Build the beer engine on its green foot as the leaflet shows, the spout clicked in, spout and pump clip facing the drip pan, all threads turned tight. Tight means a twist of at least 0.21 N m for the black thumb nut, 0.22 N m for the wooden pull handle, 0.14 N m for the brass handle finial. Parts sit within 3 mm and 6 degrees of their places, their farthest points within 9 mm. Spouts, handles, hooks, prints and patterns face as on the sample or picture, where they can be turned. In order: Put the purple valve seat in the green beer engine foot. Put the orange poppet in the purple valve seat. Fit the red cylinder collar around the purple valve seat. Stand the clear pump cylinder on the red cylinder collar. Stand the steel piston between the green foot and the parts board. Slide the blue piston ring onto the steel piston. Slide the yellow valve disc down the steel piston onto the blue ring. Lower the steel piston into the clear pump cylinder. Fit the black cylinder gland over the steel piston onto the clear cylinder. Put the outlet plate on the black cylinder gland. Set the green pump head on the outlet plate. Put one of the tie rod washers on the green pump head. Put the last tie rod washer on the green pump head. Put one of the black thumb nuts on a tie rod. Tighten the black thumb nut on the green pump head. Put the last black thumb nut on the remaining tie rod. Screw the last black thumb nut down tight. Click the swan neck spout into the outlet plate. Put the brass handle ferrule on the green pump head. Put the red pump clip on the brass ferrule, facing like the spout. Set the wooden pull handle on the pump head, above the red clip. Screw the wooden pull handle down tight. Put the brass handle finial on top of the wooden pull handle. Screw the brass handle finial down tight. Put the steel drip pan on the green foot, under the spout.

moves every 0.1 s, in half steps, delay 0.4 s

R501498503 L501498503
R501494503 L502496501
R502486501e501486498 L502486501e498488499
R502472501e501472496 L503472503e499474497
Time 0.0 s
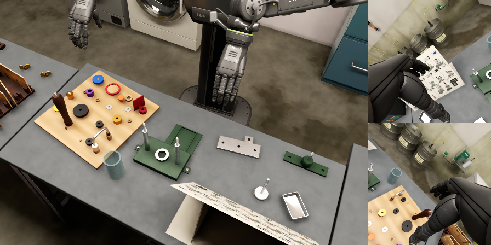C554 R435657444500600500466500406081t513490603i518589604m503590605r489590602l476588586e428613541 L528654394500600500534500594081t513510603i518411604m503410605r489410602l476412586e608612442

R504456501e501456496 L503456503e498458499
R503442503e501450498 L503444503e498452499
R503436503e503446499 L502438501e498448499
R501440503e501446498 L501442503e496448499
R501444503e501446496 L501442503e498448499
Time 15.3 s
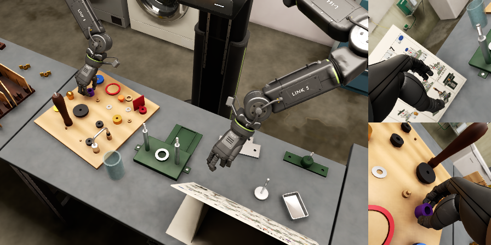C554 R414737461490599507441500419022t513519605i520554606m505554606r492534555l482532550e403638520 L531702367500600500573500569050t513492605i520430606m505429605r491466556l482467550e612622400

R502474501t502519494m499491496r500500498e499484504
R513452494t503519494r500500498l500500498
R528436486499498502500t503520494i498489496r500500498l501501498
R557436466499496502500r500500498
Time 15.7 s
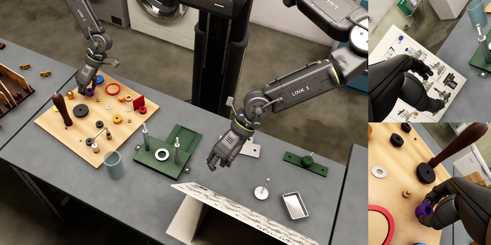C554 R414737461490599507441500419019t512522604i521553606m505555605r492534553l482533548e403638520 L531702367500600500573500569050t513492605i520430606m505429605r491466556l482467550e612622400

R583444449500492500500t503521493i498488496m500490496r500500498l500501498
R604452437502490501500t503524492i498487496m500489496r500501498e498516420
R610454430502488501500t503525491i498487495l500500498e504522403
R613454429500486500500r500501499l500501499e510518390
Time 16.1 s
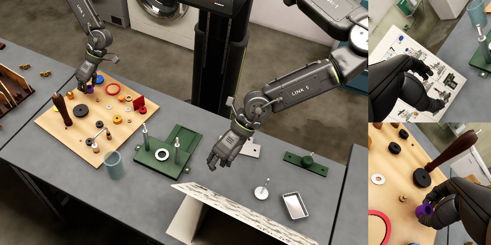C554 R415731460490599507441500419019t513522604i520553606m505554605r492534551l482533546e402635521 L531702367500600500573500569050t513492605i520430606m505429605r491466556l482467550e611622400

R611456428500486500500r500501499
R612456426499486497500e527502368
R612456425501486498500e540462334
R608454423500484500500e558430319
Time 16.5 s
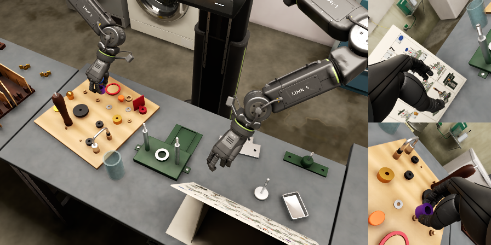C554 R431721450489599507445500416018t513522605i520552606m505554605r492534548l482534544e402637511 L531702367500600500573500569050t513492605i520430606m505429605r491466556l482467550e611622400

R603454420499484502500e570424333
R600454418500484500500e583430359
R600454416500482500500e593424374
R597454413500480500500e592424395
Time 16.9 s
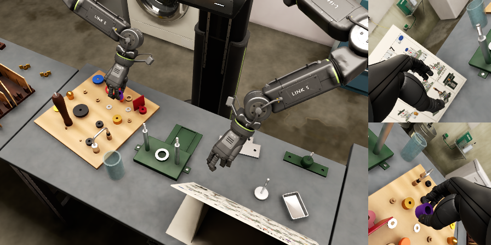C554 R451714437490599506453500412018t513522604i520552605m505554605r492535548l482535543e406637488 L531702367500600500573500569050t513492605i520430606m505429605r491466556l482467550e612622400

R592460408500478500500e587444417
R584480403500476500500e574484440
R571510401499474497500e561520454 Le498502499
R552552410499474497500e545566472
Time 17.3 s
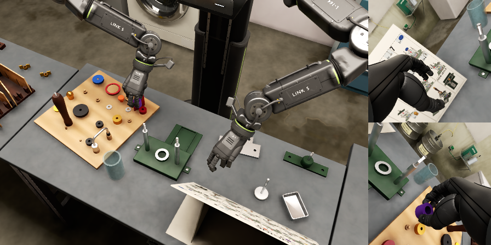C554 R468707422488599505461500408018t513522604i520552605m505554605r492535548l482535543e420625461 L531702367500600500573500569050t513492605i520430606m505429605r491466556l482467550e612622400

R531586424499478497500e528606492
R513612441498482499500e517634512
R499620458498486499500e515642526
R493608475498490499500e515614526
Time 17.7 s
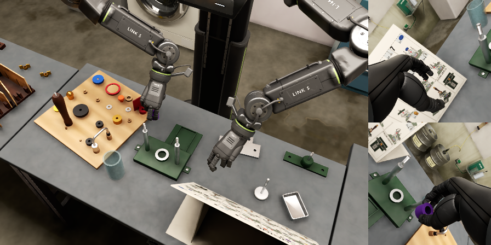C554 R484703405487599504474500403018t513522604i520552605m505554605r492535548l482535543e434619449 L531703367500600500573500569050t513492605i520430606m505429605r491466556l482467550e612622400

R493586489e515578519
R494552498497496501500
R495526503
hold
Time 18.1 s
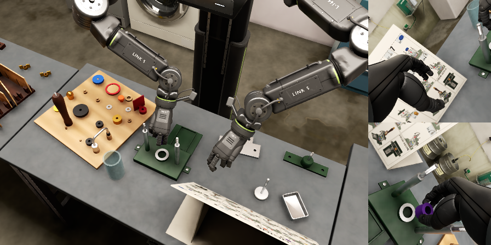C554 R488722392488599503487501401018t513522604i520552605m505554605r492535548l482535543e440643449 L531702367500600500573500569050t513492605i520430606m505429605r491466556l482467550e611621400

R496502505498500499500
hold
hold
hold
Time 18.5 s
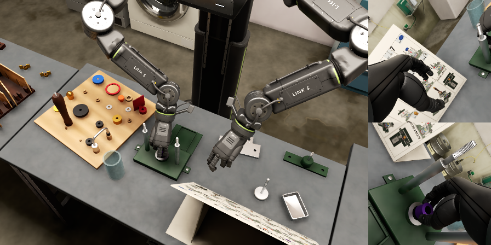C554 R488730391487599502489500401018t513522604i520552605m505554605r492535548l482535543e441648450 L531702367500600500573500569050t513492605i520430606m505429605r491466556l482467550e612622400

hold
hold
R497500501
hold
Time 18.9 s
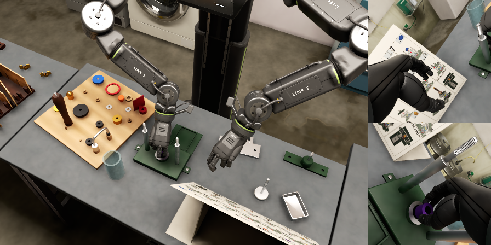C554 R487731391487599501489500401018t513522604i520552605m505554605r492535548l482535543e441648451 L531702367500600500573500569050t513492605i520430606m505429605r491466556l482467550e612622400

hold
R499498504
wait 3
R497500501499500491500
R496500501497500482500
R495500503497500476500
R493500502495500475500
R495504503
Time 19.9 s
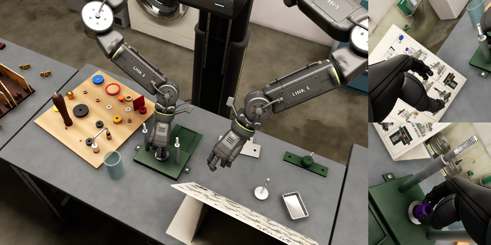C554 R487731391487599501489500401018t513522604i520552605m505554605r492535548l482535543e441648451 L531702367500600500573500569050t513492605i520430606m505429605r491466556l482467550e612622400

R497506501497500491500
R499506502
R499504502
hold
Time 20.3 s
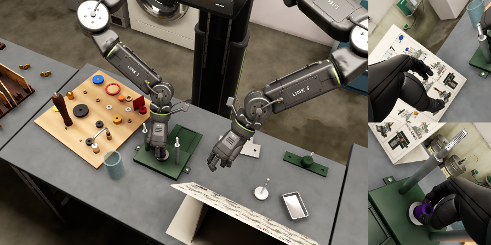C554 R487731391499600500489500401018t513522604i520552605m505554605r492535548l482535543e437649454 L531702367500600500573500569050t513492605i520430606m505429605r491466556l482467550e612622400

R497502503500500500500
R497500503501500503500
R497500503501500504500
R499500502501500511500
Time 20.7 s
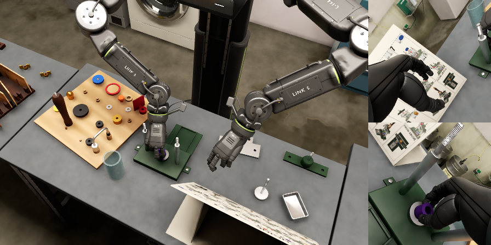C554 R487732391503600499489499401018t513522604i520552605m505554605r492535548l482535543e436651455 L531702367500600500573500569050t513492605i520430606m505429605r491466556l482467550e612622400

R499502502501500515500
R501502503501500517500e525494481
R504504501501500517500
R504506501502500513500
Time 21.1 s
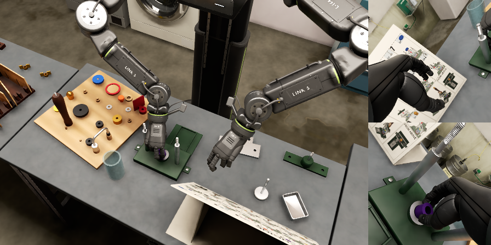C554 R486732391502600499489499401018t513522604i520552605m505554605r492535548l482535543e436651455 L531702367500600500573500569050t513492605i520430606m505429605r491466556l482467550e612622400

R504508501
R501508503
R501508503
hold
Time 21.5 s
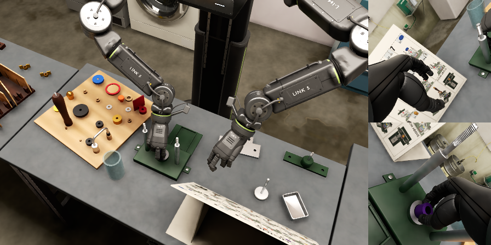C554 R487733391492600500489499401018t513522604i521552605m505554605r492535548l482535543e440650452 L531702367500600500573500569050t513492605i520430606m505429605r491466556l482467550e611621400

hold
hold
hold
Rt501513497i498493498m500494498
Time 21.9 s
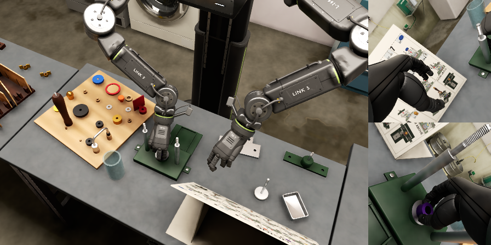C554 R487734391489599501489499401018t513522604i520552605m505554605r492535548l482535543e441650452 L531702367500600500573500569050t513492605i520430606m505429605r491466556l482467550e611621400

Rt501500500i500499500m500499500
Rt500499500i500501500m500501500
Rt500499500i500502500m500502500
Rt500499500i500502500m500503500
Rt500498500i500503500m500503500
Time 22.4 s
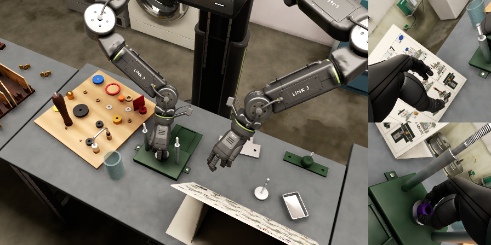C554 R487734391489599501489499401019t513521605i520552605m505554605r492535548l482535543e442651451 L531702367500600500573500569050t513492605i520430606m505429605r491466556l482467550e611621400

Rt500493500i500511500m500508500r500499502l500499502
Ri500514500m500508500r500499505
Rt500496500i499511499l500498505
Ri500502500l500499503
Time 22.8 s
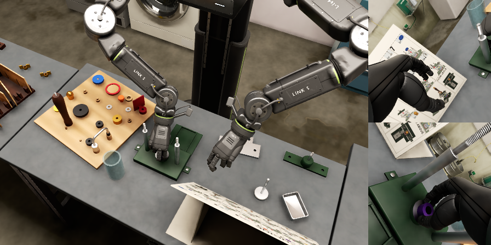C554 R487734391489599501489499401023t513519605i520554606m505556605r492535548l482535543e442651452 L531702367500600500573500569050t513492605i520430606m505429605r491466556l482467550e611621400

Ri500498500r500500502l500500503
hold
R499494504499500497500r500500502
R497484503499500491500r500500502l501499502
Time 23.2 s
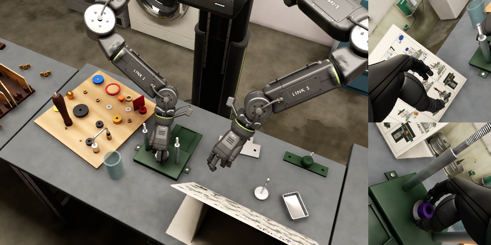C554 R487734391489599501489499401040t513513605i520567605m505565605r492534552l482534546e442651452 L531702367500600500573500569050t513492605i520430606m505429605r491466556l482467550e611621400

R494474504498500487500
R494470504499500483500
R496474505500500485500
R497484503t500501500
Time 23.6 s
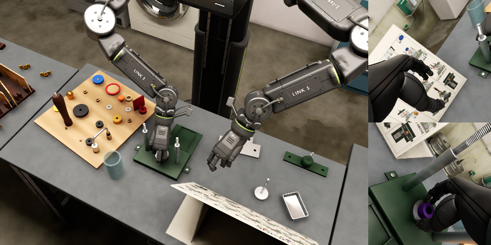C554 R487734391490600500489499401040t513513605i520565605m505565605r492534554l482534549e441650452 L531702367500600500573500569050t513492605i520430606m505429605r491466556l482467550e611621400

R499492502499500496500
hold
Rt500506500i500494500m500494500
Rt500511500i500489500m500488500
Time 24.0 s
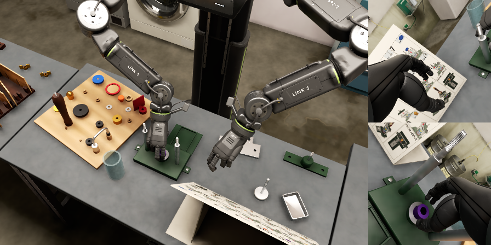C554 R487730391498600500489500401040t513513605i520565605m505565605r492534555l482533550e437649454 L531702367500600500573500569050t513492605i520430606m505429605r491466556l482467550e611621400

Rt500513500i500488500m500488500
Rt500505499i500497500m500498499
Rt501512496i499494498m500495497r500500498l500500498
Rt500501500i500498500m500499500r499500500l500500499
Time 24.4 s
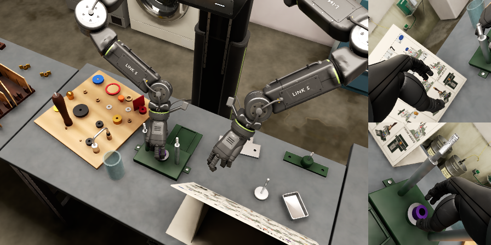C554 R487729391500600500489500401033t513517605i520562605m505562606r492534555l482533550e436648454 L531702367500600500573500569050t513492605i520430606m505429605r491466556l482467550e611621400

Rt500508498i499494499m500494499r500500499
Rt501513495i499492498m500492498r500500498l500501498
Rt499498501i500500501m500500501r500500501l500500501
Rt500499501i500500501m500501501r500500501l500500501
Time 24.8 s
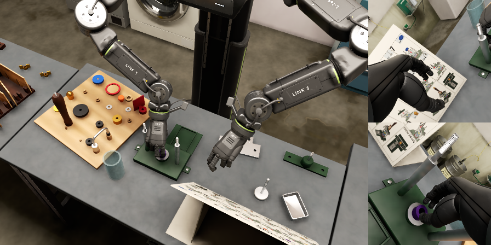C554 R487729391500600500489500401014t513527604i520554605m505554604r492534555l482533550e436648454 L531702367500600500573500569050t513492605i520430606m505429605r491466556l482467550e611621400

R499502504t499491503i501504501m500504502r500500502
R499510504
R499516504
R499518502
